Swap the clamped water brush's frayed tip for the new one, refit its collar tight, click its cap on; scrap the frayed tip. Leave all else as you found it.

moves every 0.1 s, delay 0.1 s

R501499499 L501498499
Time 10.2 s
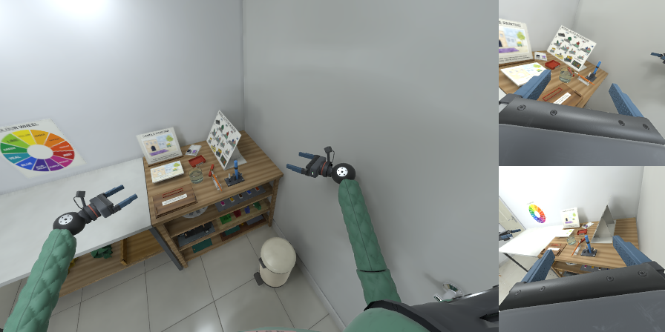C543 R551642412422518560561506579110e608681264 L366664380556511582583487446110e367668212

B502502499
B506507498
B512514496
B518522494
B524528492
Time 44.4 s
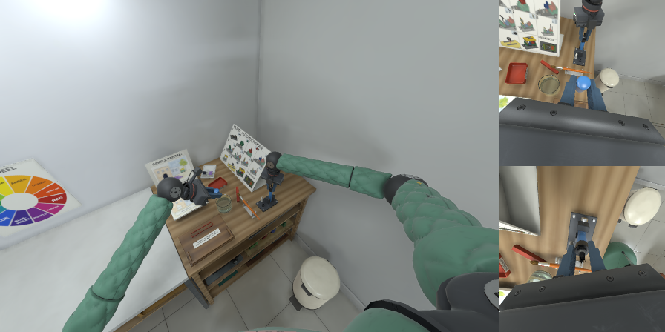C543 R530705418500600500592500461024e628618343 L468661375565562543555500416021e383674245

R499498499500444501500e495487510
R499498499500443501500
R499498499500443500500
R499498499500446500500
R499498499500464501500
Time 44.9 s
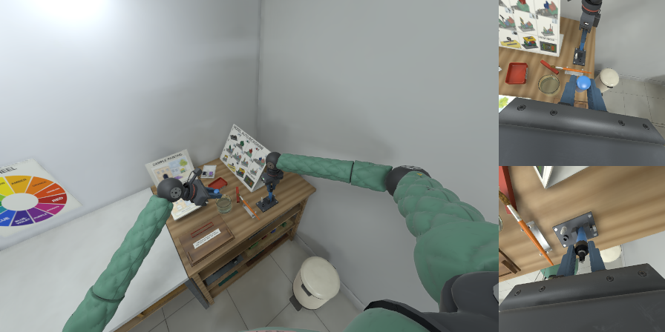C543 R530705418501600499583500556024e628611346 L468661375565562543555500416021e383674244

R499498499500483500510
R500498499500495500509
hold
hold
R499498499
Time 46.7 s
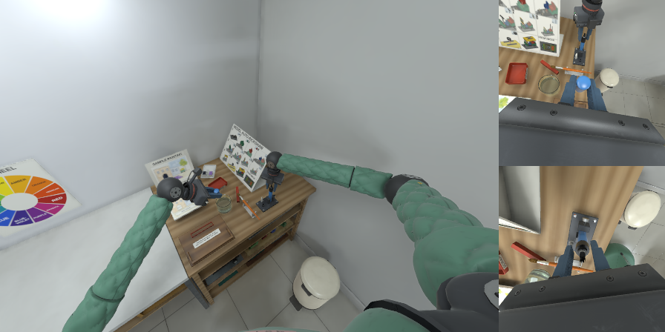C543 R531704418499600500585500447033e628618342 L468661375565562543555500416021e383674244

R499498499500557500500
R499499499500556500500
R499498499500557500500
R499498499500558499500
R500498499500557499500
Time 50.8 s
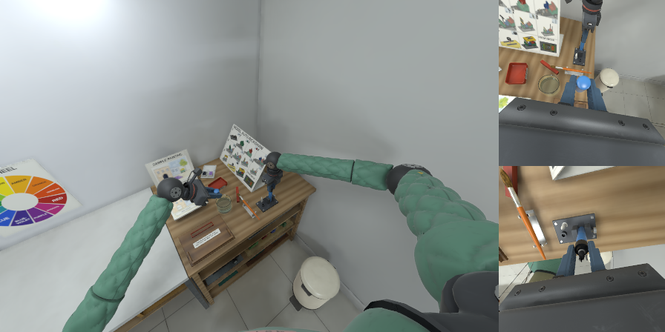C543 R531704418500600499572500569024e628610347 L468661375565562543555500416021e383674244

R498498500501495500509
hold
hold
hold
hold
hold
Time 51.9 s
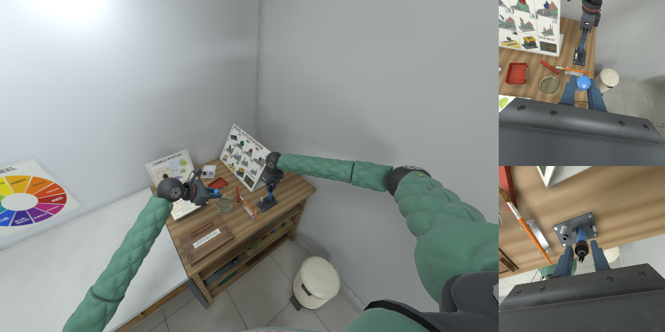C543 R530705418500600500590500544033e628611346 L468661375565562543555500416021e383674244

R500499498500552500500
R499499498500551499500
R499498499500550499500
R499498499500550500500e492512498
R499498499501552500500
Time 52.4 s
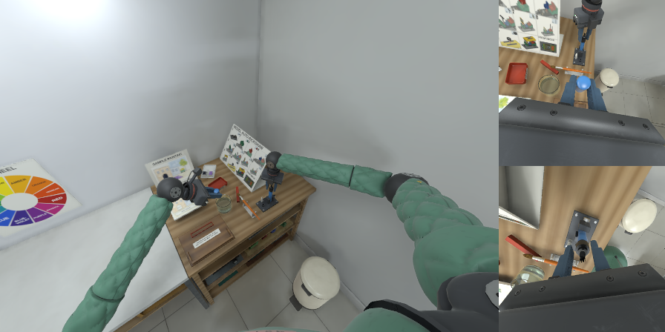C543 R530704418500600499590500457033e628617343 L468661375565562543555500416021e383674244

R499498499501550500500
R499499499500550500500
R500499498500551500500
R499498499500548500500
R499498499500533499500
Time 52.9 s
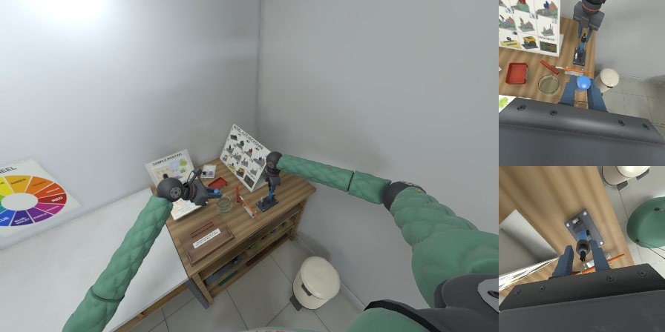C543 R530704418499600500522500402033e627623339 L468661375565562543555500416021e383674244

R499499499500515500500
R500499499500505500500
R500498499
hold
R499498499500499500486
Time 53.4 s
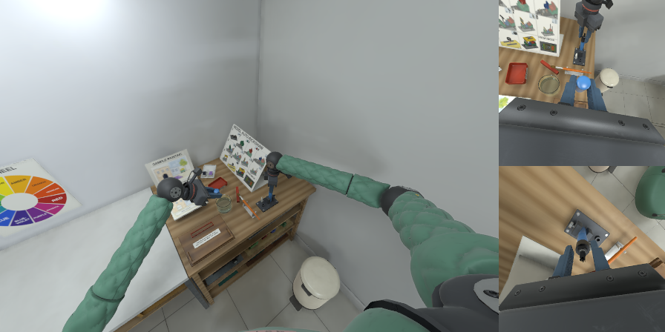C543 R530704418500600500491500400033e627626338 L468661375565562543555500416021e383674244

hold
hold
hold
R500498500501497500500
R500498500501484500500e496494507
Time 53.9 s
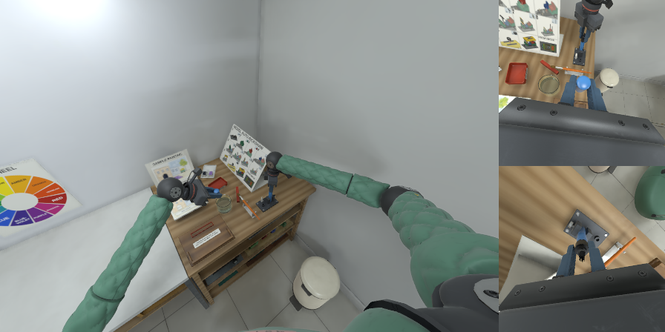C543 R530704418499600500492500400024e626626338 L468661375565562543555500416021e383674244

R500498500500468500491
R499498500500456500500
R499498500501451500500
R500497500501450500500
R500497500501449500500
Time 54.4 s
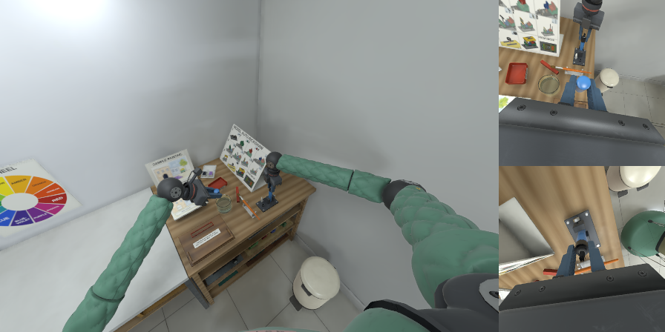C543 R530705418500600499553500415024e627622341 L468661375565562543555500416021e383674244

R499497500501449500500
R499497500501448500500e496487511
R499496500501448500500
R499496500500451500500
R499496500500462500500
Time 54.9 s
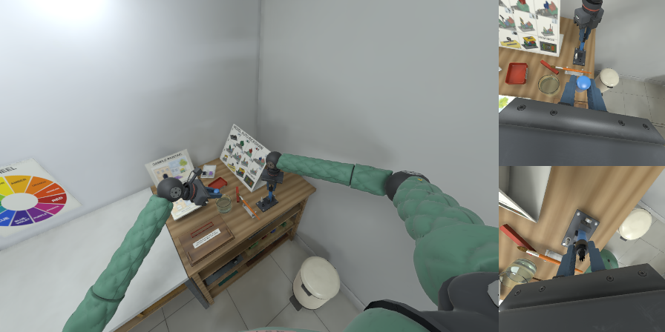C543 R530704417500600500599500488024e628615344 L468661375565562543555500416021e383674244

R499497500501475500500
R500497500501488500500
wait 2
R499498500
R499497500
R499490500
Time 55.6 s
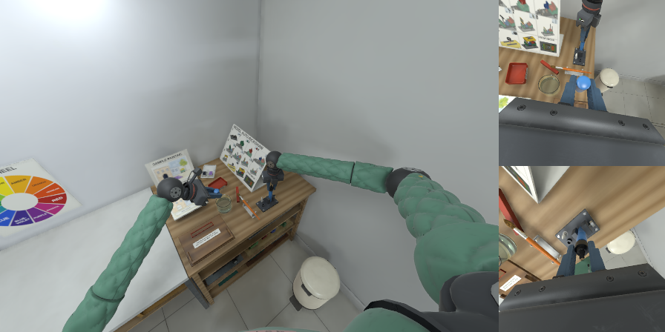C543 R530704417500600499598500518024e628612345 L468661375565562543555500416021e383674244

R499482500
R499474499
R500470498
R502471501
R506476505500502500500
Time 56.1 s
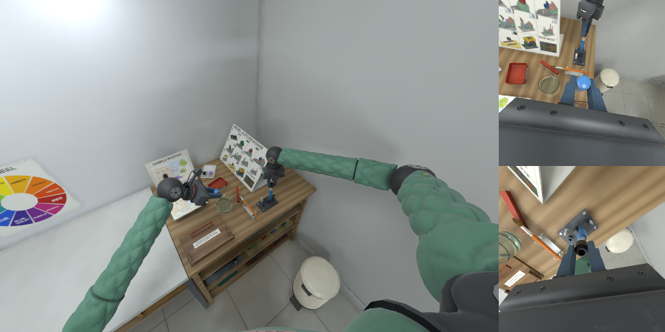C543 R531695417500600500598500518024e631609345 L468661375565562543555500416021e383674244

R514493513500505500500
R523510521500508500500e496501502
R527527525500512500500
R528536525500515500500
R525544522501516500500
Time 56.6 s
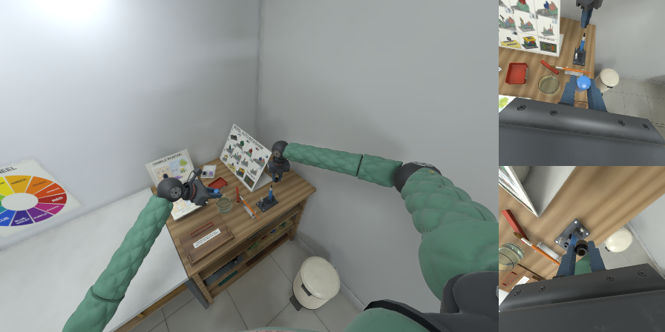C543 R539695426500600499600500507024e632607346 L468661375565562543555500416021e383674244

R522548519501516500500
R516551514501515500500
R511551510501514499500
R506545505501510499500
R502537502501507500500e475518504
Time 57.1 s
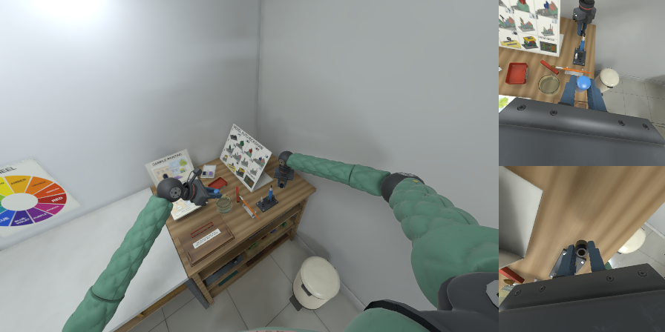C543 R549720436500600499598500481024e624618344 L468661374565562543555500416021e382674244

R500523500
R499512499
R499505498
hold
hold
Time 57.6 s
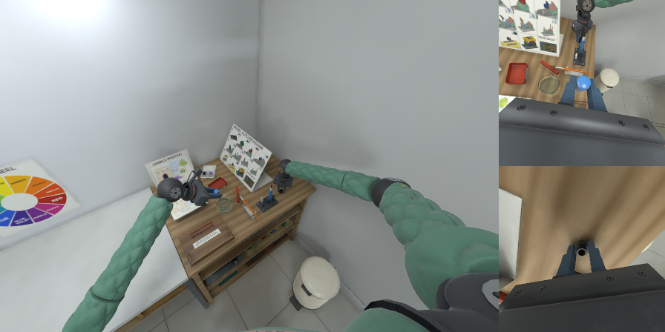C543 R550733436499600500597501475024e620623344 L468661374565562543555500416021e383674244

hold
hold
hold
R498497499
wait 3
R499498499500500500514
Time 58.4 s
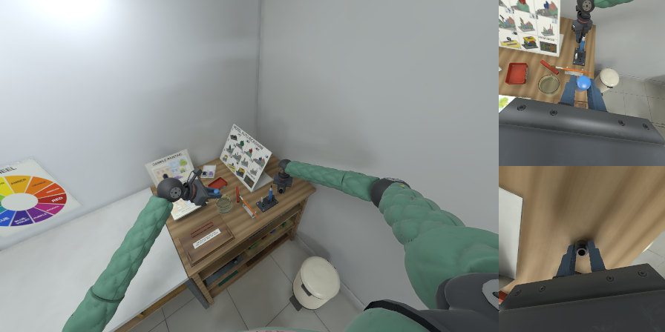C543 R550732436499600500597500475024e619623344 L468661375565562543555500416021e383674244

hold
hold
R500498498
R500494498
R500488499
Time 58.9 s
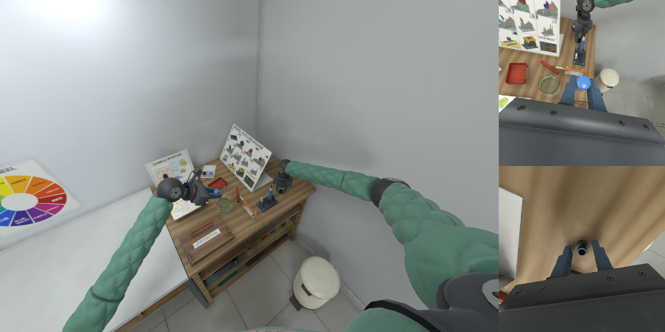C543 R550732436499600500597501475038e619623344 L468661375565562543555500416021e383674244

R499476499501501499500
R499464499503502498500
R498454498507503496500
R495450496511505493500
R491451492515506492500
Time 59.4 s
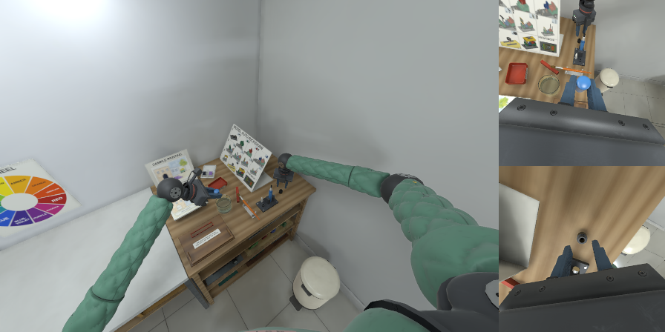C543 R549717436503600507596499471038e626618343 L468661374565562543555500416021e383674244

R487458489516507492500
R486465486516507492500
R483468485517507492500
R481471483517507492500
R477474478518506493500
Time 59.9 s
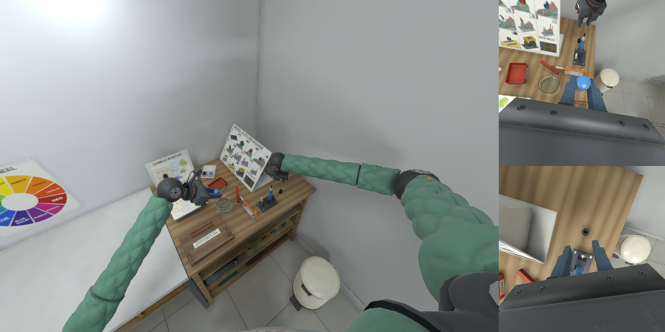C543 R543698430519592534591496459038e633612343 L468661375565562543555500416021e383674244

R475480475516505494500e487506506
R475489475514505495500
R479501480511504496500
R487516487507502497500
R495523494504501498500
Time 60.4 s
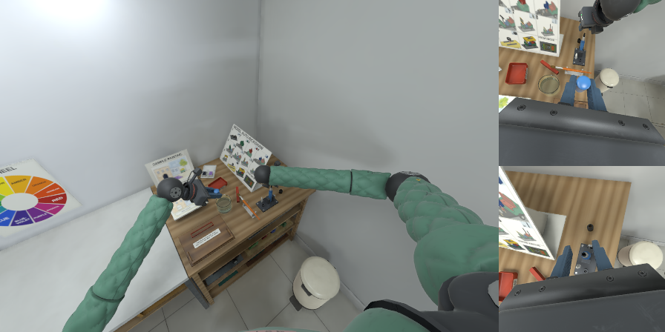C543 R532693420530579553587500451038e629615344 L468661375565562543555500416021e383674244

R499521498
R499513499
hold
hold
hold
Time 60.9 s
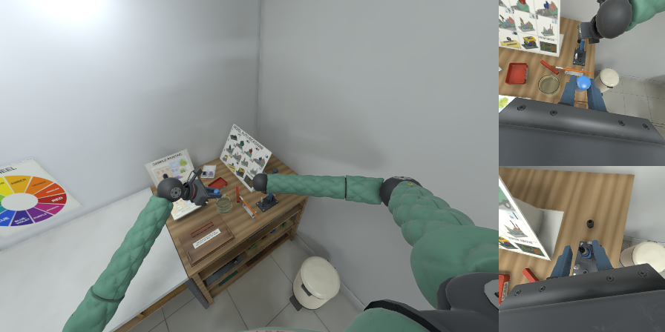C543 R531701419531578555587500450038e625620343 L468661375565562543555500416021e383674244

hold
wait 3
R501499499
R501499499500500499471
hold
hold
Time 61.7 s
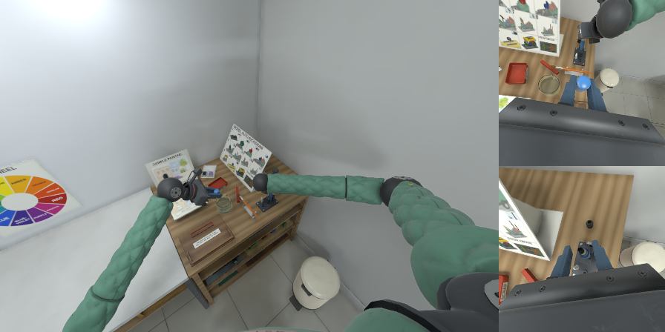C543 R532701419532578554587499450038e626620343 L468661375565562543555500416021e383674244

hold
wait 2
R500497499501500500497
R500492499
R499486499500500500500
R495479500499499500500
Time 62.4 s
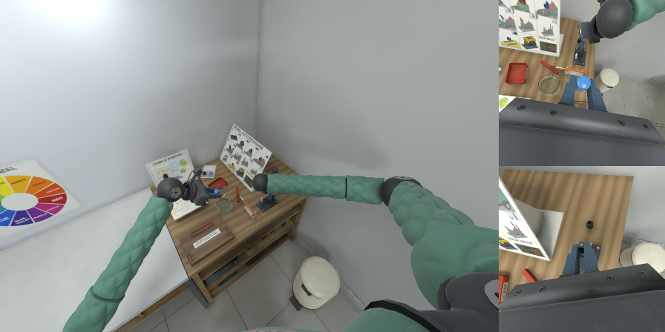C543 R532700419532577555587500450010e626620343 L468661375565562543555500416021e383674244

R488476503497497500500
R472479508495494500500
R457484513494492500500
R446492515492489499500
R443496518491487499500e452498526
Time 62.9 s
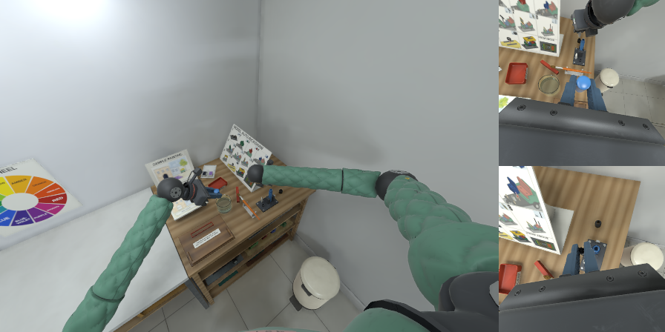C543 R521691422528581552590497457010e620617348 L468661375565562543555500416021e382674244

R442501517491485500500e451498524
R445503517491484501500
R444507515490483501500
R445508516491482502500
R446511515492482502500
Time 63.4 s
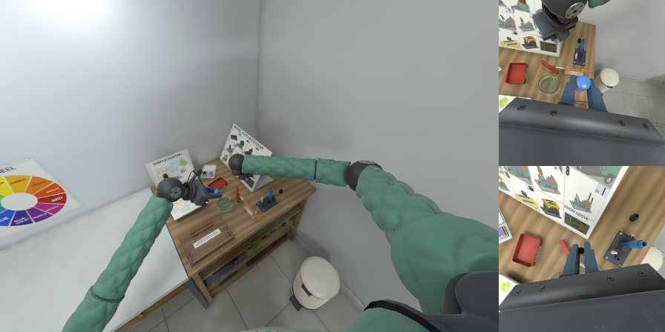C543 R493692431516589544598491483010e598616358 L468661374565562543555500416021e383674244

R447513516492482502500
R447516515493482503500
R448520515494483503500
R450524514495484503500
R453529513495485503500
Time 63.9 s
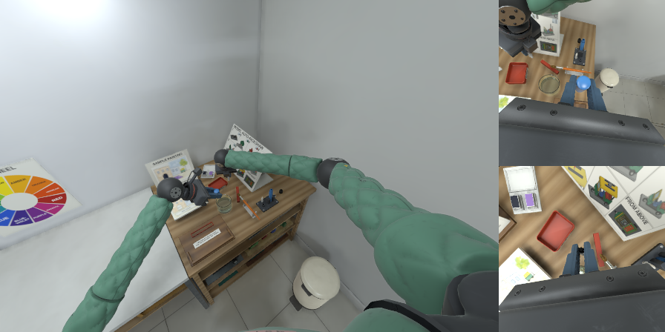C543 R466701439501594533599494515010e574617362 L468661374565562543555500416021e384674244

R465534510497488503500
R475535506498490503500
R489529503499494502500
R497520500500497501500
R502510499
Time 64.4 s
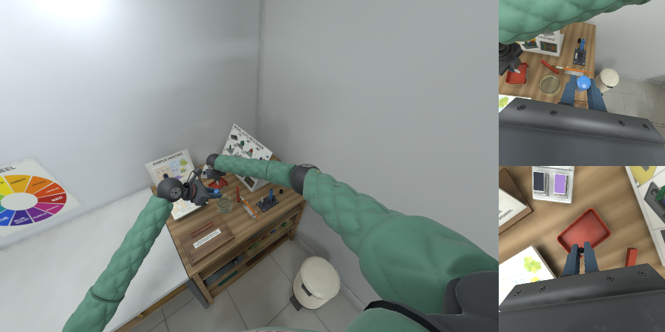C543 R449717444491596526594499535010e553623359 L469661374566562543555500416021e384674244

hold
hold
hold
R501499499
hold
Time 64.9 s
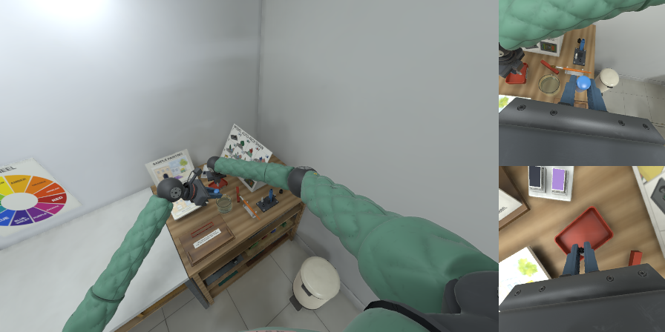C543 R449720444490596527593499536010e551624358 L468661374565562543555500416021e384674244

hold
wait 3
R502498499
R503497499
hold
R502498499
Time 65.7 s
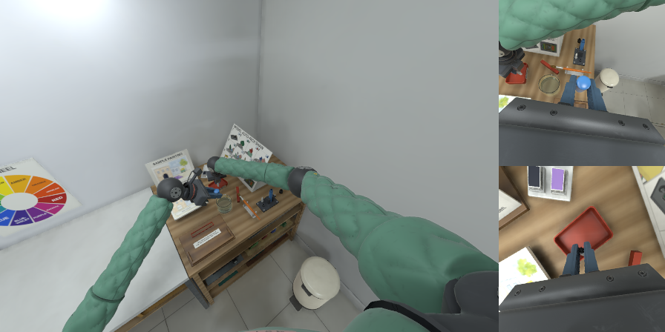C543 R449721444490596527593499536010e551624358 L469661374565562543555500416021e384674244

hold
hold
R502502500
R502506501
R503511502
R502511503499499500500
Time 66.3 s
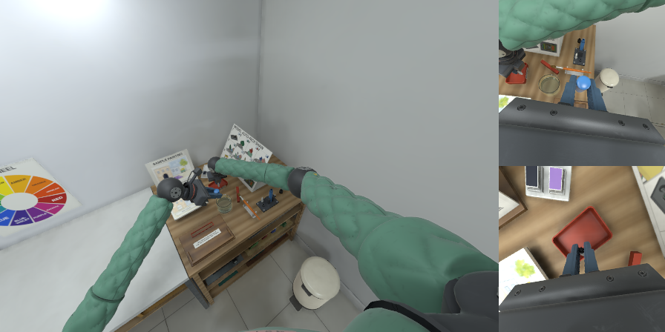C543 R449722444490596527593499536010e551625358 L468661374565562543555500416021e384674244

R502509501
R501505500500500501518
R502502499
hold
hold
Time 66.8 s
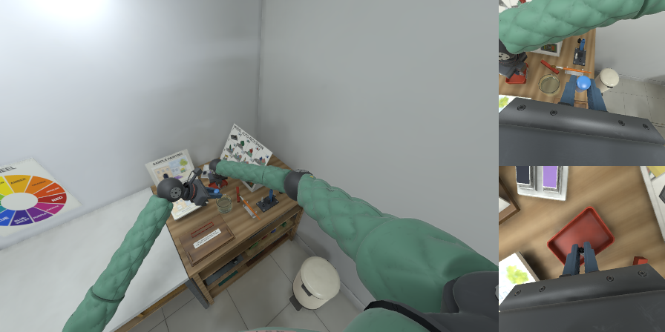C543 R450727446490596526593500536014e548627356 L469661374565562543555500416021e384674244

hold
hold
hold
hold
R501492499
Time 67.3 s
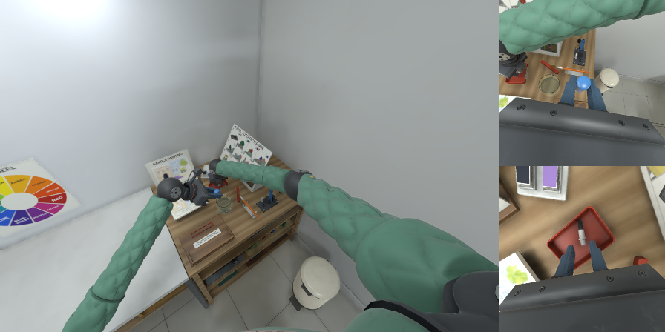C543 R450727445490596526593500536028e548627357 L469661374565562543555500416021e384674244

R502483498500500500496
R507471497501504499500e506488508
R514464494502508498500
R525460490503512497500
R535463483504515497500
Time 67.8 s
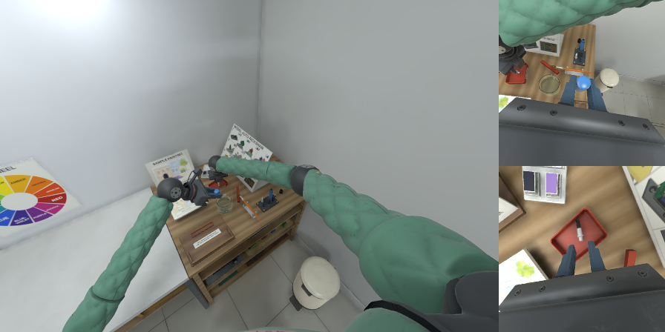C543 R452717445493596528595498531024e555622360 L469661374566562543555500416021e384674244

R542467481505517497500
R545472479505518497500
R544478480506518498500
R544482480507518498500
R543485481507517498500
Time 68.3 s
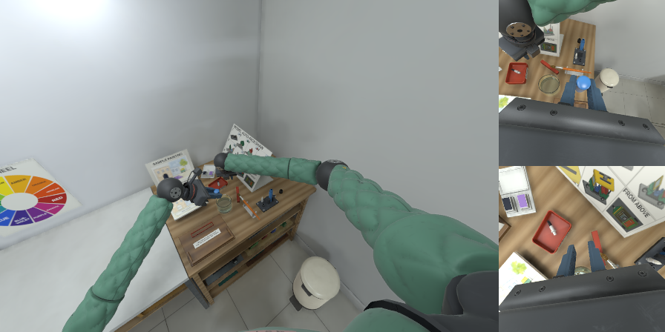C543 R472702436506593537600493502024e578619361 L468661374565562543555500416021e383674244

R543487480508517498500
R544489479508518498500
R545491478509517498500
R548493478509517499500
R549496476510516499500
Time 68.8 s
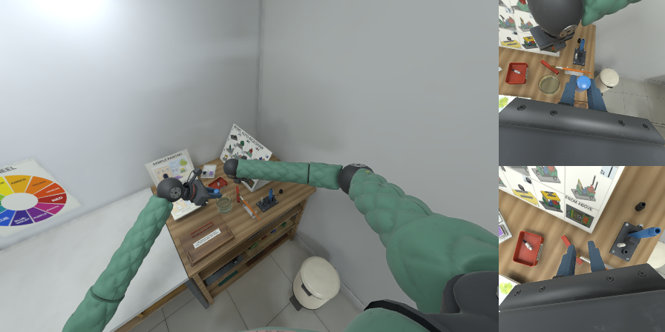C543 R494696426521587546595492471024e597619356 L468661374565562543555500416021e383674244

R550500476509515500500
R546505477509512500500e529504485
R535514483507510500500
R521521489505507499500
R510530495
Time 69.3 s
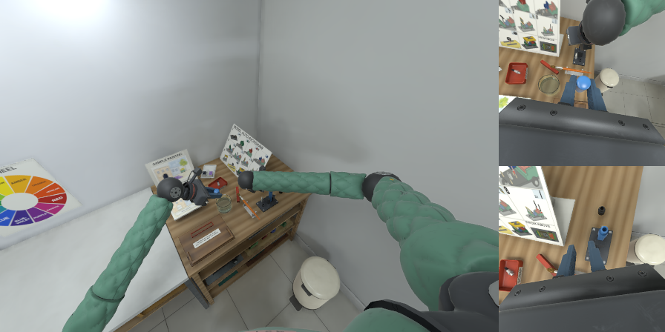C543 R516698416532579552586499449024e614621349 L468661375565562543555500416021e383674244

R503533498
R499528499
R499519498
R499508498
R500501498
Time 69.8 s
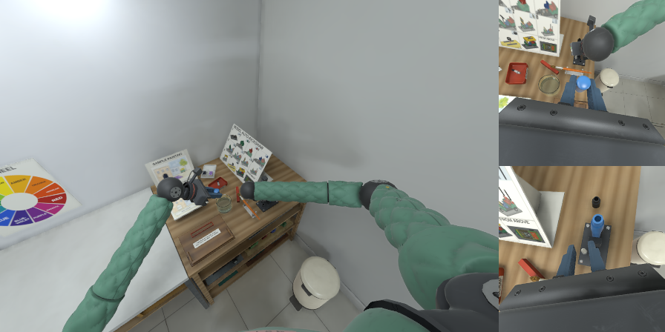C543 R519713415534578553584499446024e612627345 L468661375565562543555500416021e383674244

hold
hold
hold
hold
hold
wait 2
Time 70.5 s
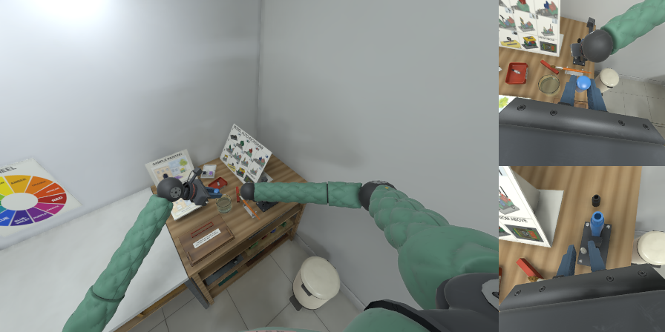C543 R519713415534578553584499446024e612628345 L468661375565562543555500416021e383674244

R499499499
R498499499
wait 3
R500504499
R499511499501501500500
R499519499
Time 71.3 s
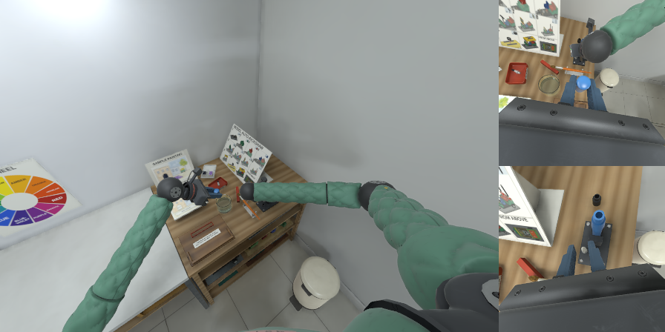C543 R519714415534578553584499446024e612628345 L468661375565562543555500416021e383674244

R499523500
R499520500
R499514499
R500506499
hold
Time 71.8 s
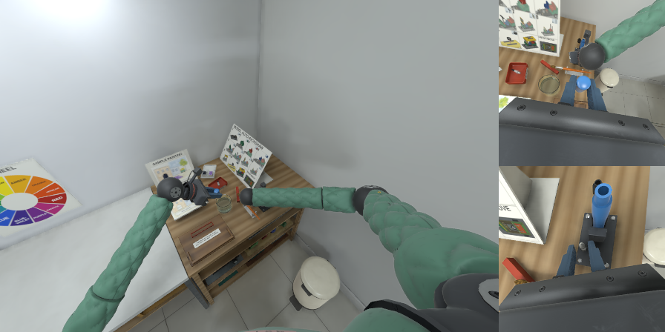C543 R518724415535577553584500445024e608633344 L468661375565562543555500416021e383674244

hold
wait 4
R501499499
R502499499500500500485
hold
hold
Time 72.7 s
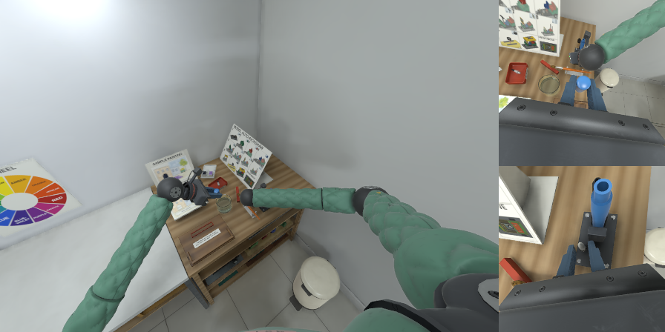C543 R519725415535577553584500445024e608633343 L468661375565562543555500416021e383674244

hold
R500497499500500500497
R500492499
R500485499
R499473499
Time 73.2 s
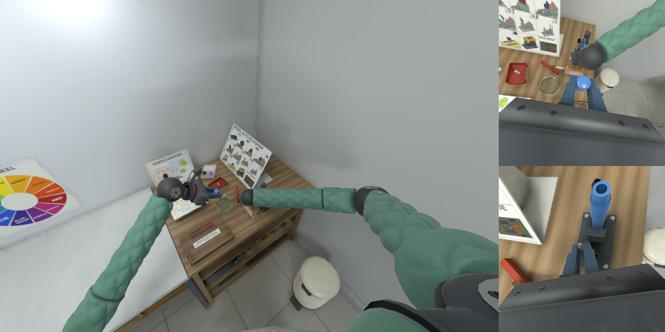C543 R519724415535578553584500445010e609633343 L468661375565562543555500416021e383674244

R500463499e506484508
R501453499500499500500
R505448500500498500500
R514451501500497500500
R524459503500497500500
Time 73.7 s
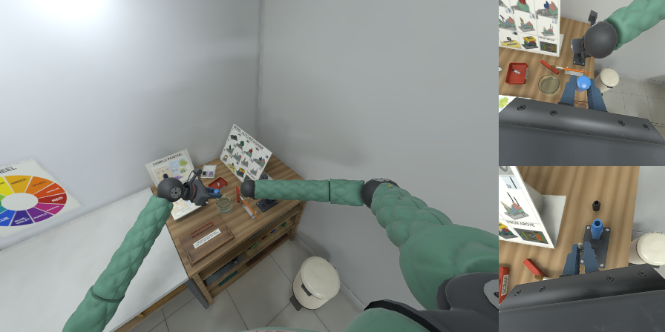C543 R519706415534578553585500447010e615624346 L468661375565562543555500416021e383674244

R528474503500498500500
R524489503500498500500
R514502501
R506508500
R500507499
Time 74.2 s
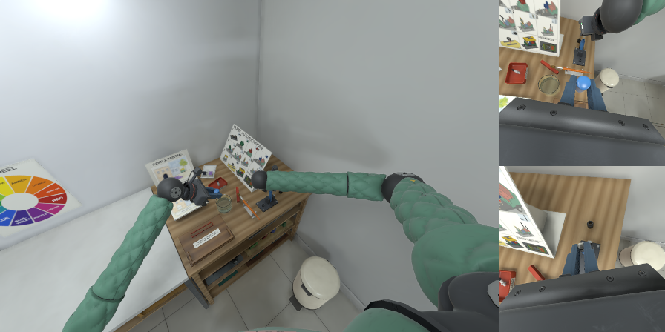C543 R530695417531578555587500450010e626617344 L468661375565562543555500416021e383674244

hold
hold
hold
hold
hold
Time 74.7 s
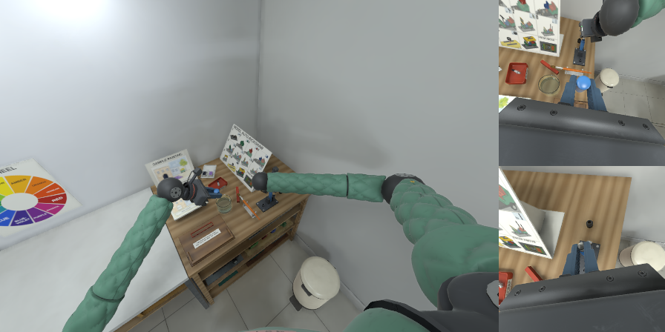C543 R531697417531578555587500450010e627618344 L468661375565562543555500416021e383674244

hold
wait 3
R498498499
hold
hold
hold
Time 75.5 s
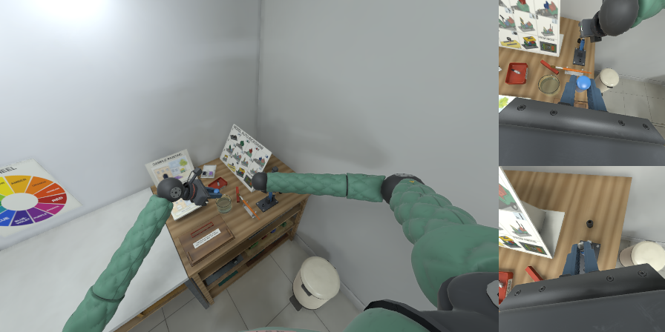C543 R530697417531578555587500450010e626618344 L468661375565562543555500416021e383674244

R500500499
R501502498
R500504498
R500504499
R499503499
R500503499
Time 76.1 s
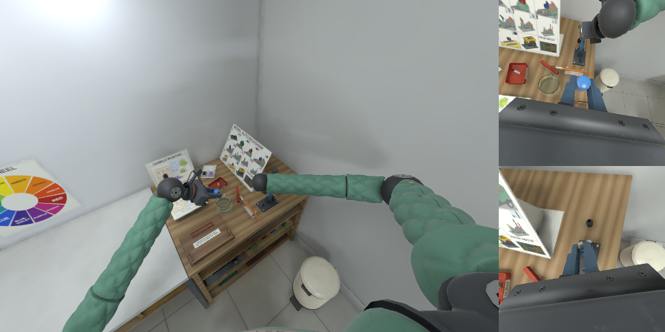C543 R531699417531578555587500450010e626618344 L468661375565562543555500416021e383674244

R500503499
R500503499
R499502499
hold
R500499498
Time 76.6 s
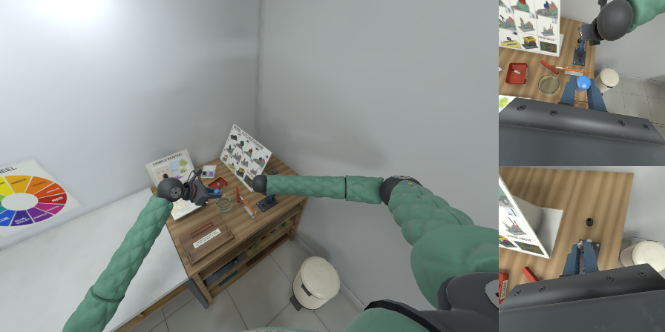C543 R531701418531578555587500450010e625619343 L468661375565562543555500416021e383674244

hold
hold
R500499499500500500518
hold
hold
R499499499
